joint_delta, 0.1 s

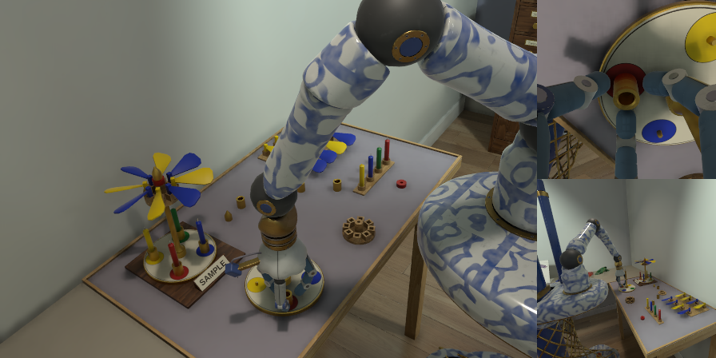R joints -65 48 -21 110 29 26 79, 353 314 35, 4 -4 -100, 59 -80 5, 31, tips 0 -24 147, 20 12 147, -20 11 146. Torso joints 560. Base. Camera -123 721 761, 62 -52 -59, -69 -71 -10

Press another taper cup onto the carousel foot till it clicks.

R485477489514493511509501t500500500i501500500m500501500 B500500500
